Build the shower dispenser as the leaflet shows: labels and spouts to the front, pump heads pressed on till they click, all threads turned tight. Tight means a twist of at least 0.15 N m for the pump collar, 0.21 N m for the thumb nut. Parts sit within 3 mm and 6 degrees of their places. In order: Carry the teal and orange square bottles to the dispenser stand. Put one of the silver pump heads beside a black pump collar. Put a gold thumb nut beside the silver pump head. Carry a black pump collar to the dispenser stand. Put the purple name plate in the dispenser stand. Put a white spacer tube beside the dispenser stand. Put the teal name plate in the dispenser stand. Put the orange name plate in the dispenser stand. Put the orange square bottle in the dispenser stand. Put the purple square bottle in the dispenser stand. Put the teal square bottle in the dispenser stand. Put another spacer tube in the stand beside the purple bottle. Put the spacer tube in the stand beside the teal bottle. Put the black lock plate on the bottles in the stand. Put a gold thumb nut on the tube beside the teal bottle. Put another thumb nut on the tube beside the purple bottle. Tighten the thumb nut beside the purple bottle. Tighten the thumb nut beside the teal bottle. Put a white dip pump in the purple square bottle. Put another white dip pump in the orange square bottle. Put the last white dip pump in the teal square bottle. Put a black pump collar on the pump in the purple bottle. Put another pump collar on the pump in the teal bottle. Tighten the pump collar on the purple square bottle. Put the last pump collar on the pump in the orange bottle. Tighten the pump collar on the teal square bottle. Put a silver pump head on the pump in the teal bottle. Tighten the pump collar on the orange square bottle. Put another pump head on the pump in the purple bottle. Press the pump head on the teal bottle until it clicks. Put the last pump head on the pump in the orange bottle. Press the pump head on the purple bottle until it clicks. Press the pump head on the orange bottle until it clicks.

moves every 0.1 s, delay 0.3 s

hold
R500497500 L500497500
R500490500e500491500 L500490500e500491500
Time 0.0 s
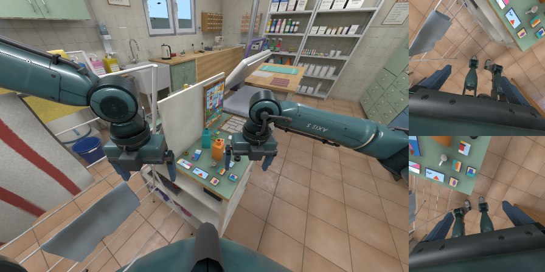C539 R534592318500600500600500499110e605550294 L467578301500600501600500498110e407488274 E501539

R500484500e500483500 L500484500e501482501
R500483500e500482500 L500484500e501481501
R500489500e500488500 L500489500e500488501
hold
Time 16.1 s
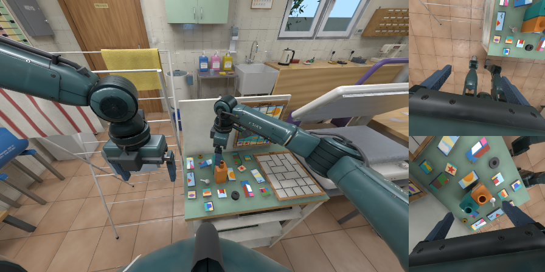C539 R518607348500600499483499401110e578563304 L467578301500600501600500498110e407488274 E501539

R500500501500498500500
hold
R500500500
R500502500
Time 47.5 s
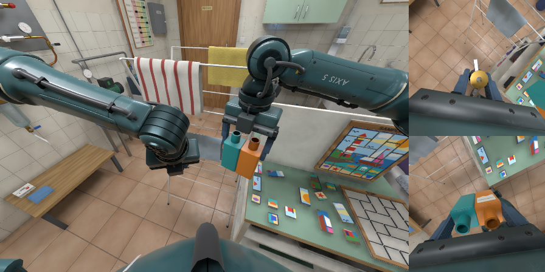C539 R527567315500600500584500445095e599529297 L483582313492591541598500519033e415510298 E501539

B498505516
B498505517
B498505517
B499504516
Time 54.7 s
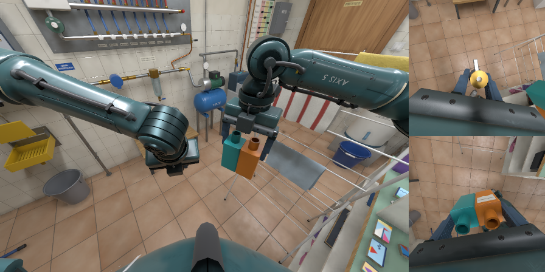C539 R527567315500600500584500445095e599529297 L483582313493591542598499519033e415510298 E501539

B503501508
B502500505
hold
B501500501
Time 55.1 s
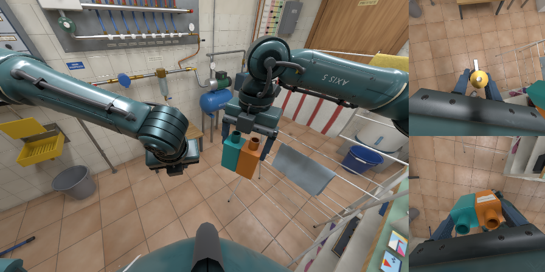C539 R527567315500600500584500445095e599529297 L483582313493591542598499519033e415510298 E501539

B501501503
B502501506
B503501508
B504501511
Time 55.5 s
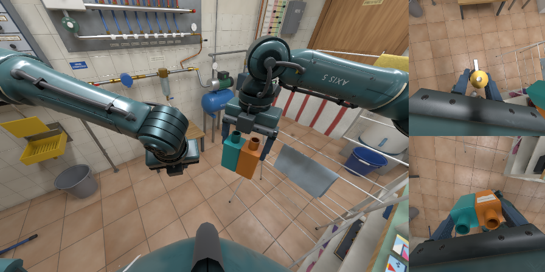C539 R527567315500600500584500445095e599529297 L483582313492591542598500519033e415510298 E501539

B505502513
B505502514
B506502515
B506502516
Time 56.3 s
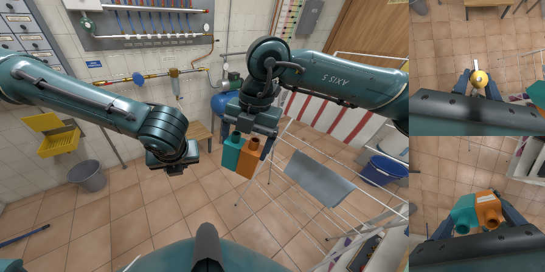C539 R527567315500600500584500445095e599529297 L483582313493591542598499519033e415510298 E501539

B505502514
B504501512
B503501509
B503501507
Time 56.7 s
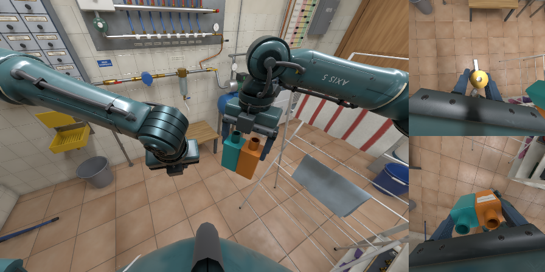C539 R527567315500600500584500445095e599529297 L483582313493591542598499519033e415510298 E501539

B502501504
B501500502
B500500502
B501500504
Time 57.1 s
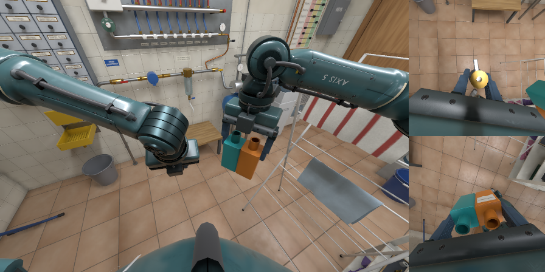C539 R527567315500600500584500445095e599529297 L483582313493591542598499519033e415510298 E501539

B502501506
B504501508
B504502511
B505502513
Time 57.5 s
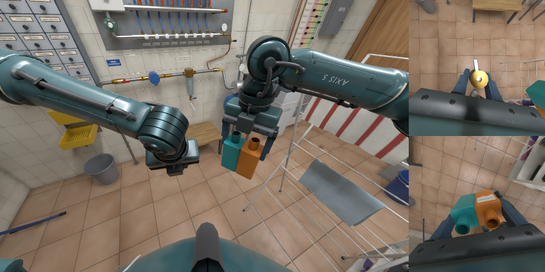C539 R527567315500600500584500445095e599529297 L483582313492591542598500519033e415510298 E501539

B505502515
B506502516
B506502516
B506502516
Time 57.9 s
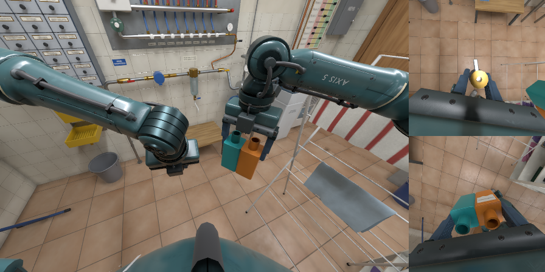C539 R527567315500600500584500445095e599529297 L483582313492591542598500519033e415510298 E501539

B506502516
B506502516
B506502515
B505501513
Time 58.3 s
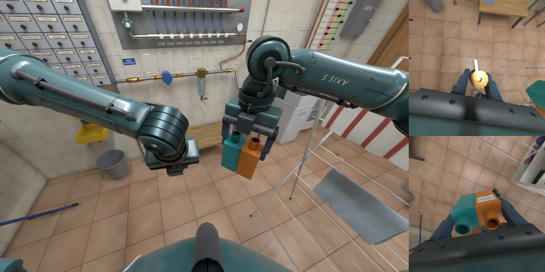C539 R527567315500600500584500445095e599529297 L483582313493591542598499519033e415510298 E501539

B504501511
B503501509
B502501506
B501501504
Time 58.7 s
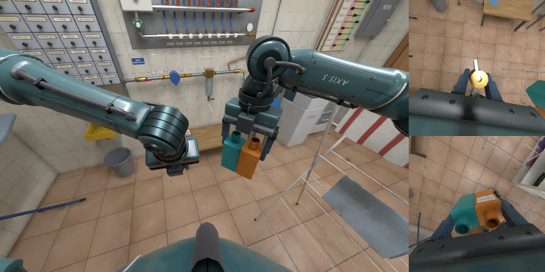C539 R527567315500600500584500445095e599529297 L483582313493591542598499519033e415510297 E501539

hold
B502500504
B503501508
B504501510
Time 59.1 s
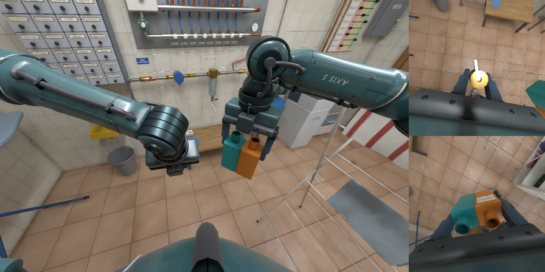C539 R527567315500600500584500445095e599529297 L483582313493591542598499519033e415510298 E501539

B503501507
hold
B501500500
B502499501
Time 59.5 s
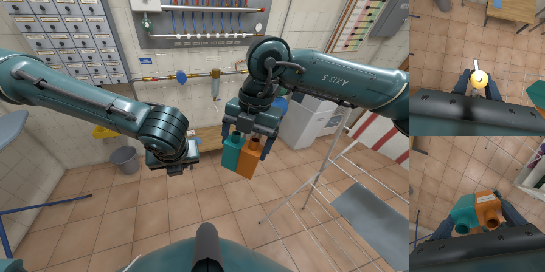C539 R527567315500600500584500445095e599529297 L483582313492591542598500519033e415510298 E501539

B504499502
B506499502
B507499503
B508499503
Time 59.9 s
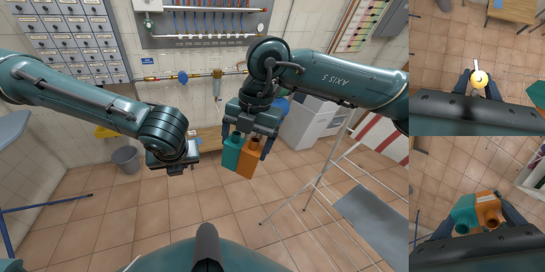C539 R527567315500600500584500445095e599529297 L483582313493591542598499519033e415510298 E501539

B508499504
B509499504
B510498504
B510498504
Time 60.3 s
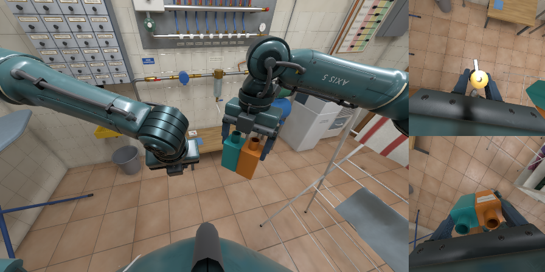C539 R527567315500600500584500445095e599529297 L483582313493591542598500519033e415510298 E501539

B510498505
B510499505
B510499504
B509499504
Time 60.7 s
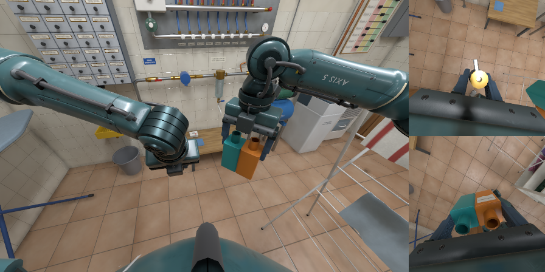C539 R527567315500600500584500445095e599529297 L483582313493591542598500519033e415510298 E501539

B509498504
B508498503
B507499502
B506499502
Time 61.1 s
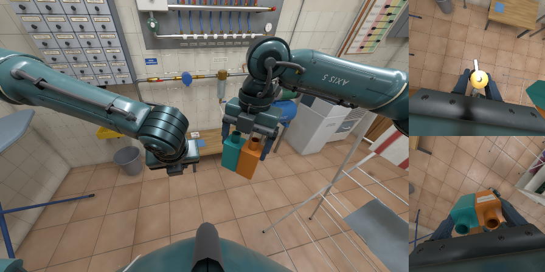C539 R527567315500600500584500445095e599529297 L483582313493591542598499519033e415510298 E501539

B504499502
B503500502
hold
hold
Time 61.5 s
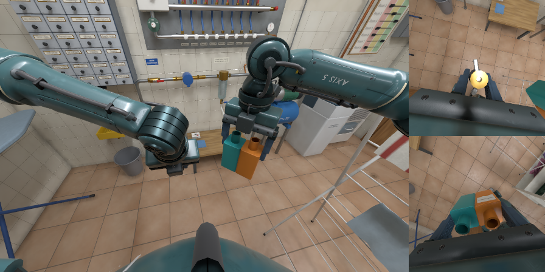C539 R527567315500600500584500445095e599529297 L483582313493591542598499519033e415510298 E501539

B501499500
B503499501
B505499502
B506499503
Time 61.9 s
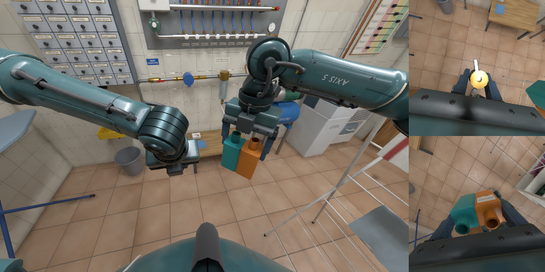C539 R527567315500600500584500445095e599529297 L483582313493591542598499519033e415510298 E501539

B507499503
B508499503
B509499504
B510498505
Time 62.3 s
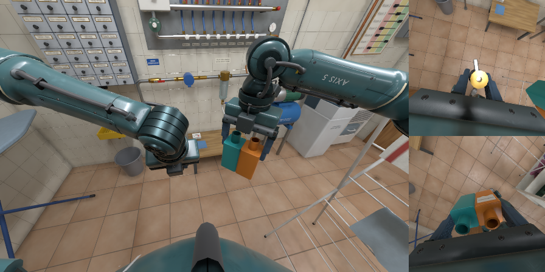C539 R527567315500600500584500445095e599529297 L483582313493591542598499519033e415510298 E501539

B510498504
B510498504
B510499504
B510499504
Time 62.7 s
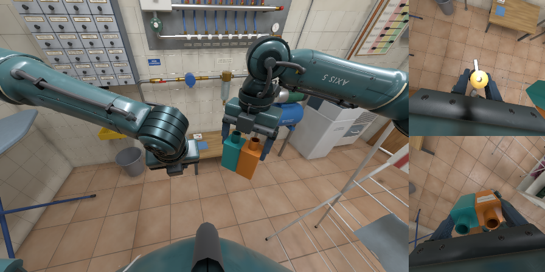C539 R527567315500600500584500445095e599529297 L483582313493591542598499519033e415510298 E501539

B509499504
B508499504
B506499503
B505499502
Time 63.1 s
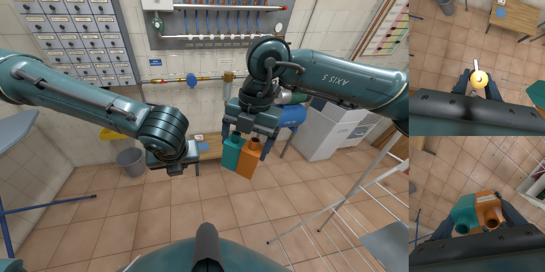C539 R527567315500600500584500445095e599529297 L483582313493591542598499519033e415510298 E501539

B504499502
hold
B501500500
hold
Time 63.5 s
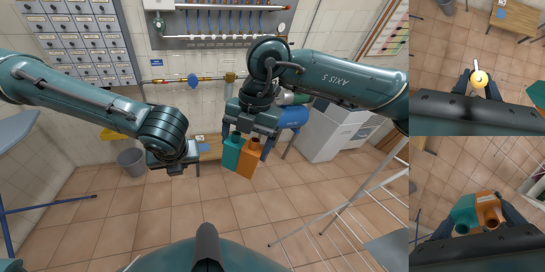C539 R527567315500600500584500445095e599529297 L483582313493591542598499519033e415510298 E501539

B502499501
B504499502
B506499503
B507499503
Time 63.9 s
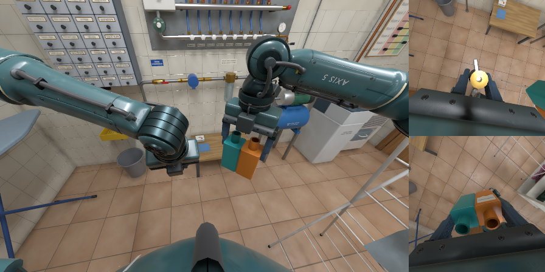C539 R527567315500600500584500445095e599529297 L483582313493591542598499519033e415510298 E501539

B508499503
B509499504
B509498504
B510498504
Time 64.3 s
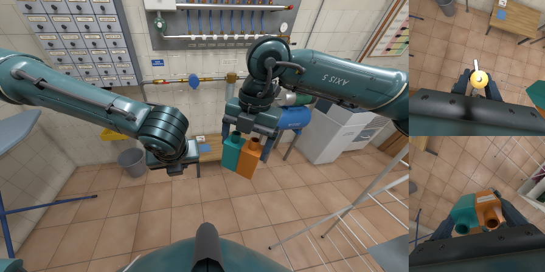C539 R527567315500600500584500445095e599529298 L483582313493591542598500519033e415510298 E501539

B510498504
B510499504
B509499504
B509499504
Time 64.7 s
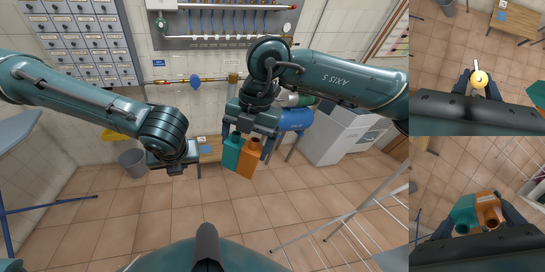C539 R527567315500600500584500445095e599529297 L483582313493591542598499519033e415510298 E501539

B508498504
B507499503
B506499503
B505499502
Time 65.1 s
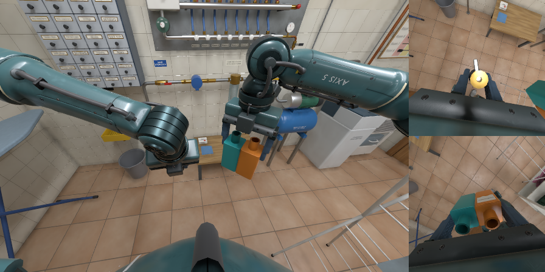C539 R527567315500600500584500445095e599529297 L483582313493591542598499519033e415510298 E501539

hold
B501500500
B502500501
B504500502
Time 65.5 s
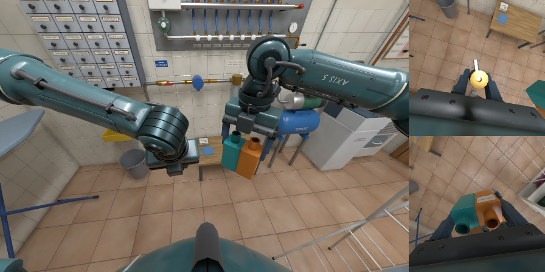C539 R527567315500600500584500445095e599529297 L483582313493591542598499519033e415510298 E501539

B506499503
B506499503
hold
hold
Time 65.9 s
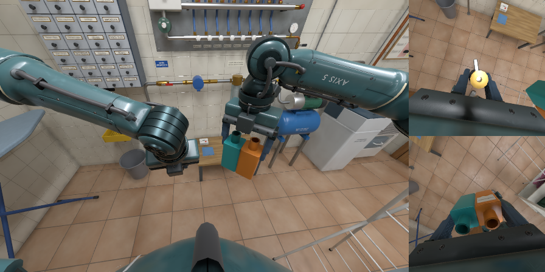C539 R527567315500600500584500445095e599529298 L483582313493591542598499519033e415510298 E501539

hold
hold
hold
hold
